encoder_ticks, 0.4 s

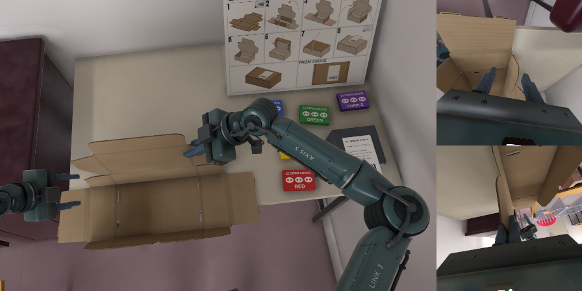R joints 83 56 -81 94 -61 60 -49, 518 -159 955, 14 70 -70, -98 19 -1, 2. L joints 95 46 -108 92 109 -47 109, 540 142 869, 20 -49 -85, 91 -23 35, 55. Torso joints 328. Base. Camera 210 -143 1709, 37 -10 -92, -30 -96 -1
2991,2682,1127,3119,1352,2728,1488,2,3131,2566,820,3096,3288,1517,3286,55,328,0,0,2048

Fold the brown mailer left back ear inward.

2986,2680,1125,3117,1355,2728,1485,0,3055,2470,825,2994,3276,1571,3303,56,328,0,0,2048
